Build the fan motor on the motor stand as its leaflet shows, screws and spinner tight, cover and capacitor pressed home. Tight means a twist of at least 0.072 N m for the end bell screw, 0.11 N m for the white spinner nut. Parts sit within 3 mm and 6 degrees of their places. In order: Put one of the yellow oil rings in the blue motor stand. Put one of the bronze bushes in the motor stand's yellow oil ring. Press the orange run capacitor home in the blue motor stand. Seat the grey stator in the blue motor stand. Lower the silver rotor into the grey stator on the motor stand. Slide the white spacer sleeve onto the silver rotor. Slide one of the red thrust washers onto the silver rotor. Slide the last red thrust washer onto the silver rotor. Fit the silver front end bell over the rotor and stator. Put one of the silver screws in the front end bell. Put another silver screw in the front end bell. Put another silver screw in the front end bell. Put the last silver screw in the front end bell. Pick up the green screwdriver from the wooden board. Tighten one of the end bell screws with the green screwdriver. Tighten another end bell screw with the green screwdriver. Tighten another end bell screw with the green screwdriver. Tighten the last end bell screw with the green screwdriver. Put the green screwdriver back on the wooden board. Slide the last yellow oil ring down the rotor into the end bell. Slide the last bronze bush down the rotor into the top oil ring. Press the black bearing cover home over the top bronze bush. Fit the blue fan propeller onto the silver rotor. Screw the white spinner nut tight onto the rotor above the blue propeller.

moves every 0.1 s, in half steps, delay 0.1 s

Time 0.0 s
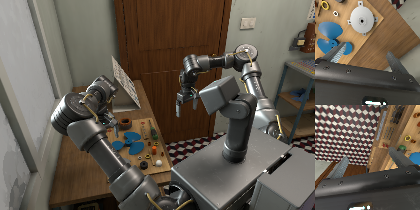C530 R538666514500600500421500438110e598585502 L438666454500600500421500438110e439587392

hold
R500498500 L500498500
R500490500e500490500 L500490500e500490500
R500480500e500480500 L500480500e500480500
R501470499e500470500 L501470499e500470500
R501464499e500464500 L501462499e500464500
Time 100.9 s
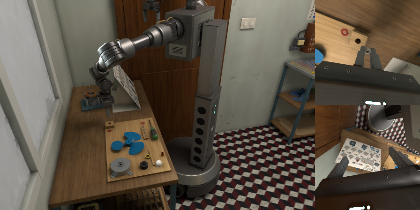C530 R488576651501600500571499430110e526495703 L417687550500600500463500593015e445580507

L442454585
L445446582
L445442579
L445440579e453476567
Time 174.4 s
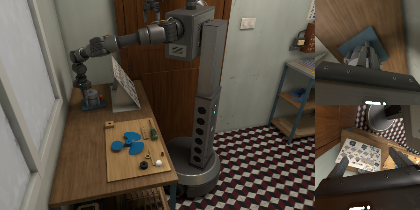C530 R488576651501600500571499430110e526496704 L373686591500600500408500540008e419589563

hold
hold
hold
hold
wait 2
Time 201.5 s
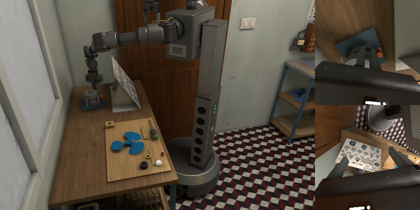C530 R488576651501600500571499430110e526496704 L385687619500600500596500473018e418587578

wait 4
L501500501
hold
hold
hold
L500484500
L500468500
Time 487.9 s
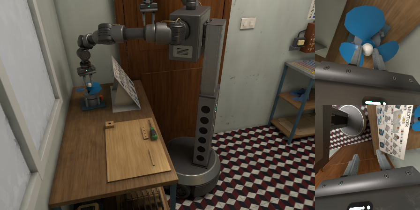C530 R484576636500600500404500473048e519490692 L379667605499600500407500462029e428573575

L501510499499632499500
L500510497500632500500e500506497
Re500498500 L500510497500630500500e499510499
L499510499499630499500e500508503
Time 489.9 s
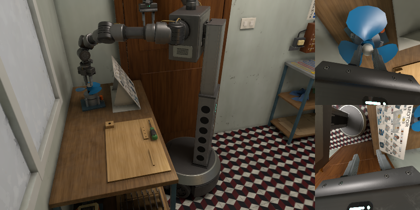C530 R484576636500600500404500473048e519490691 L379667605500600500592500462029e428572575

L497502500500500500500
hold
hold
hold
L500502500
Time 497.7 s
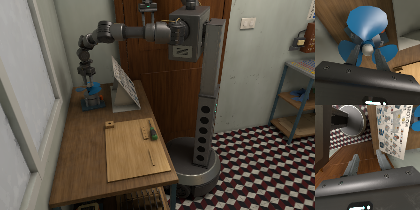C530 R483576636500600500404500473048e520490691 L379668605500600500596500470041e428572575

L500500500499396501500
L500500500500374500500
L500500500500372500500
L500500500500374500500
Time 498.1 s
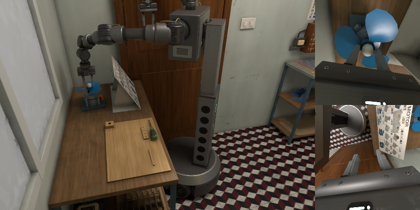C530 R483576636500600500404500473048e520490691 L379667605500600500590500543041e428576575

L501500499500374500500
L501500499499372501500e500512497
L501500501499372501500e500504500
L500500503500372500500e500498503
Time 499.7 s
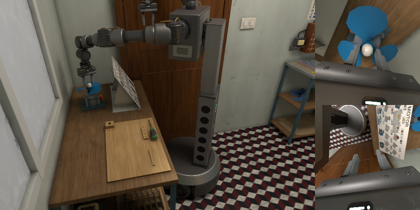C530 R483576636500600500404500473048e519490691 L379668605500600500445500416041e428580574

L500498500500390500479
L500500500500436500500
hold
hold
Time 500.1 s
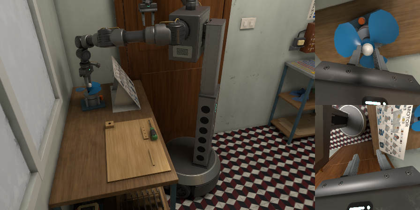C530 R483576636500600500404500473048e520490691 L379668605500600500482500402029e428580574

hold
hold
L503502500500518500500
L501506501500564500500
L500508500500606500500e497482503
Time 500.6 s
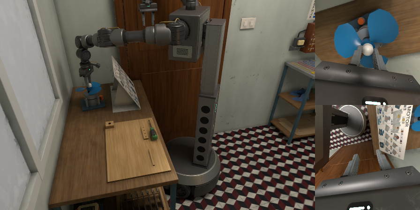C530 R483576636500600500404500473048e520490691 L379668605499600500465500406029e428579574

L500508500499626499500e500476508
L500510500499630499500e500476508
L500508500499630499500
L500508497500630500500e500490497
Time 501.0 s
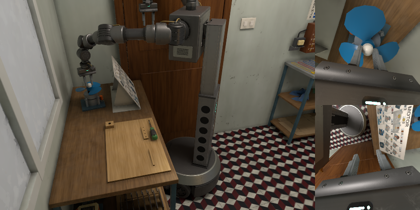C530 R484576636500600500404500473048e520490691 L379668605500600500402500478029e428574575

L500510497500630500500e497500497
L500510497500628500500e500504497
L500508500500630500500e499502501
L499508499500630500500e500504500
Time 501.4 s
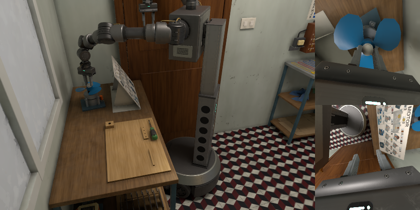C530 R484576636500600500404500473048e519490691 L379668605500600500422500562029e428573575

Re503502500 L499508499499630499500e500506503
L499508499500630500500e500506500
L499508499500630500500e499504501
L499510499500630500500e501504501
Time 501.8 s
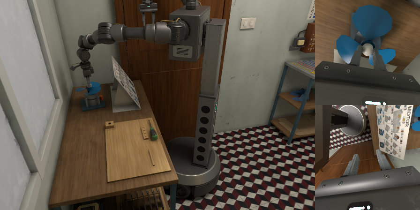C530 R484576636500600500404500473048e519490691 L379668605500600500489500599029e428573575

L500510500499628501500e500506500
L500508500500630500500e500506500
L499508499500628500500e499502499
L499508499500630500500e501504499
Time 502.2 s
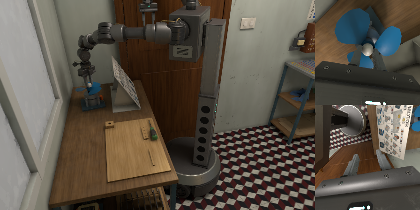C530 R484576636500600500404500473048e520490691 L379668605500600500571500571029e428573575

Re500500500 L499508499500628500500e500506500
L499508499500630500500e500506500
L500508500500630500500e500502500
L500508500500612500500
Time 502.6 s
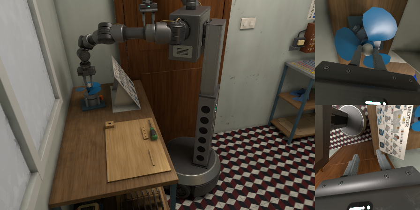C530 R484576636500600500404500473048e520490691 L379668605500600500599500490029e428573575

L500508500499566499500
hold
L500508500500504500500
hold
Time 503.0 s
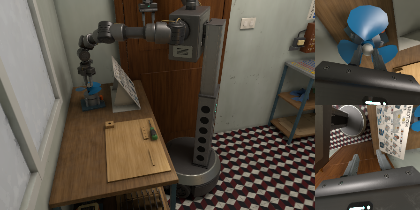C530 R484576636500600500404500473048e520490691 L379668605500600500592500462029e428572575

hold
L499502499
hold
hold
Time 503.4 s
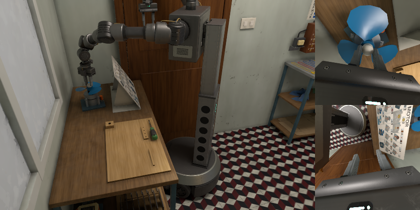C530 R483576636500600500404500473048e520490691 L379668605500600500592500462029e428572575

hold
L500500500
hold
hold
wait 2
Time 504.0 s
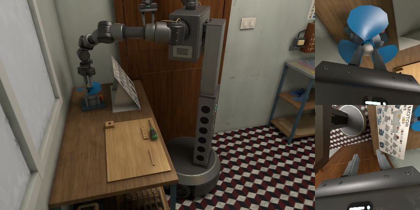C530 R483576636500600500404500473048e520490691 L379668605500600500592500462029e428572575

L500500500500500500510
hold
hold
hold
hold
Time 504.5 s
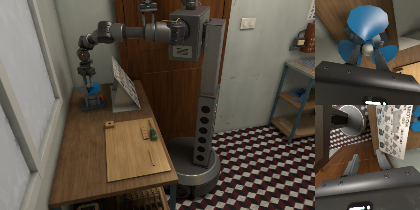C530 R483576636500600500404500473048e520490691 L379668605500600500592500462039e428572575

hold
L501498501500478500500
L501496501500432500500
L500492500500394500500
L499488499499378501500
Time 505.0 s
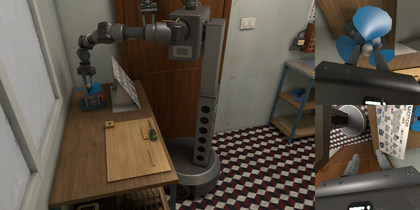C530 R483576636500600500404500473048e520490691 L379667605500600500600500501039e428573574

L500486500500374500500
L501484501500372500500
L500486500500374500500e499506499
L501494499499374499500e500500506
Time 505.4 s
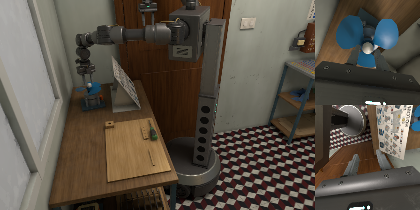C530 R483576636500600500404500473048e520490691 L379664605500600500563500578039e428576573

L500498500500376500485e497496503
L501500501500374500500
L500500500500374500500e500502500
L501500499500372500500e499498499
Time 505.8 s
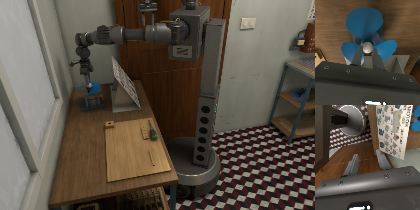C530 R483576636500600500404500473048e520490691 L379664605500600500480500598024e428576573

L500498500500374500500e500492500
L500498500500374500500
L500498500500376500500e499502501
L503502500500374500500e500500497
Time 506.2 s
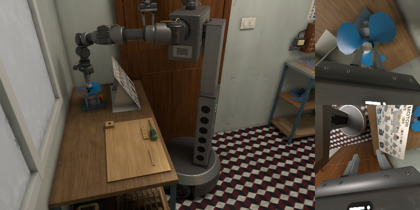C530 R483576636500600500404500473048e520490691 L379664605500600500412500547024e428576573

L500500500500374500500e500496500
L500500500500374500500e501500501
L500500500500374500500e501500501
L501500501500374500500e499498501
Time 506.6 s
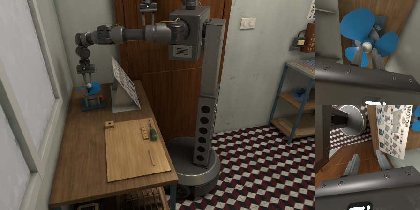C530 R483576636500600500404500473048e519490691 L379664605500600500407500462024e428576573

L501498501500374500500
L500498500500374500500e503502500
L501500499500374500500e500498500
L500500500500374500500
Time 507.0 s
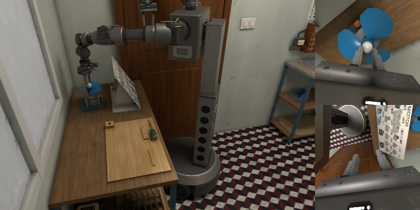C530 R483576636500600500404500473048e520490691 L379664605500600500470500405024e428576573

L501502501500396500500
L500508500500442500500
L500512500
L500512500
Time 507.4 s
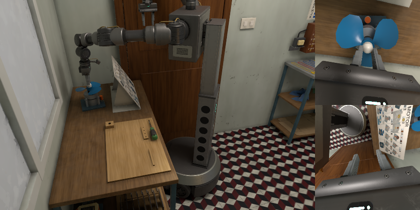C530 R483576636500600500404500473048e519490691 L379665605500600500518500402025e428579574

L501514499500502500497
L501520499500502500508
L500524500500500500490
L500528500
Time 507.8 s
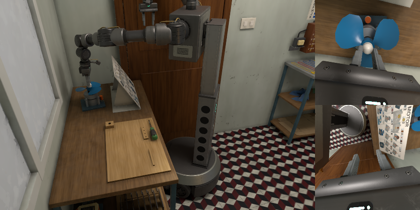C530 R484576636500600500404500473048e519490691 L379666605499600500518500402026e428579574

L499530499
L500536497
L500538497500502497500
hold
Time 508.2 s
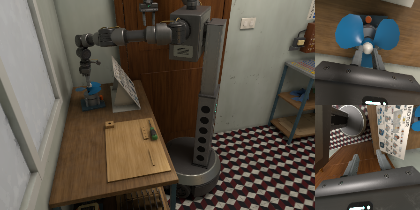C530 R485576636500600500404500473048e519490691 L379666605499600500518500402025e428580575

hold
hold
L500540497500550497500
L500542497499596499500e497500500
L500542497499622499500e500494500
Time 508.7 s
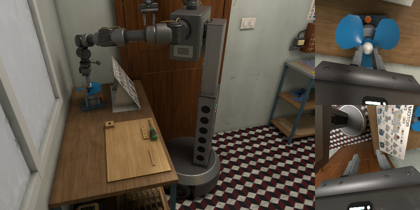C530 R485576636500600500404500473048e519490691 L379666605499600500498500400025e428578575

L502542496497624497500e501492504
L500542497497624497500
L500542494497624497500
L500542494497626497500e500514506
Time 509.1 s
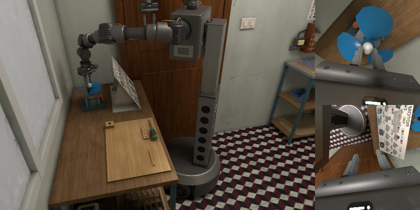C530 R485576636500600500404500473048e519490691 L379666606498600501424499435025e428573575

L500542494497624497500e500526506
L500542494497624497500e503526506
L499542496499624499500e500522503
L499542496499626499500e498522504
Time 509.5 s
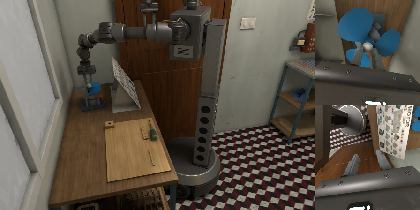C530 R485575636500600500404500473048e520490691 L379666606500600501401499514025e428573575

L499542496499624499500e503518503
L499540496499626499500e501520501
L499540496499626499500e500520500
L499540496499624499500e501520499
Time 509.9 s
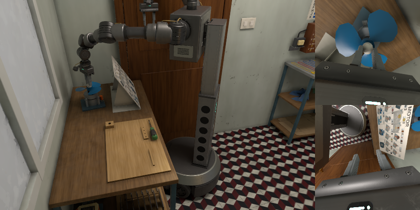C530 R485576636500600500404500473048e520490691 L379666605499600500455500589025e428573576

L499540496500624497500e503520500
L500540497500624497500e500524500
L500540497500626497500e500524500
L500540497499624499500e501520499
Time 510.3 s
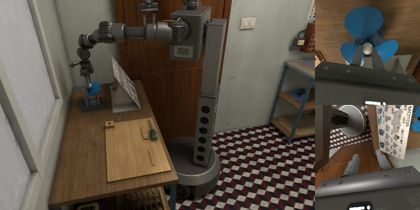C530 R485575636500600500404500473048e520490691 L379666605499600500527500596025e428573575

L500540497497624497500e500520506
Re500498500 L500540497497626497500e501520504
L500540497497624497500e501522507
L499540496499612499500e500522500
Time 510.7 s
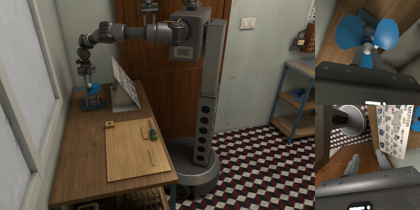C530 R485575636500600500404500473048e520490691 L379666605499600500590501543025e428573575

L499540496499600499500e503524500
L499540496499596499500e501520501
L500540497499594499500
L500540497499594499500
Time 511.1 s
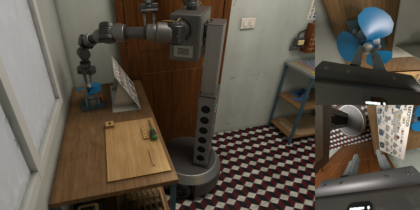C530 R485575636500600500404500473048e520490691 L379666605499600501597501476025e428572575

L500540497499588499500
L500540497499558499500
L500540497499526499500
hold
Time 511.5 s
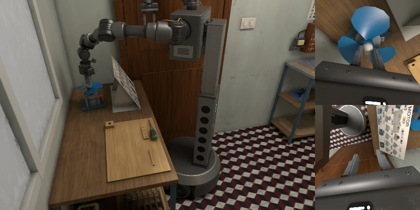C530 R485575636500600500404500473048e520490691 L379666605499600500576501435025e428570576

hold
L500530497
L500522497
L500516497
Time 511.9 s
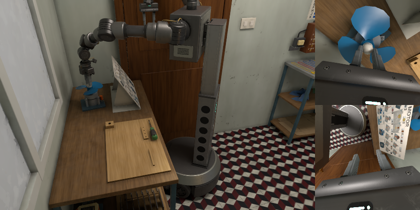C530 R484576636500600500404500473048e520490691 L379666605499600500575501434025e428569575

L500510497500502497510
L501506499500502497504
L501502499499502499513
L501498499
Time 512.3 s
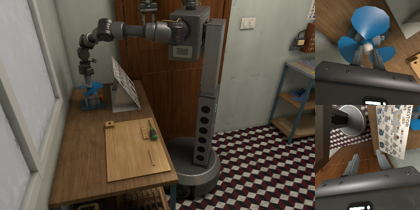C530 R483576636500600500404500473048e520490691 L379666605500600500574500433029e428569576

L500490500500500500521
L500478500
L500464500
L500442500
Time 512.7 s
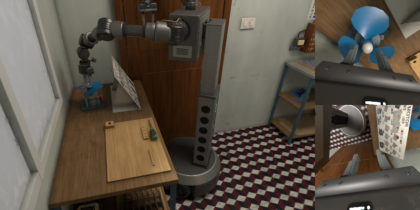C530 R483576636500600500404500473048e520490691 L379663605500600500574500433050e428566575

L501428501
L501428501
L503438500
L501454499
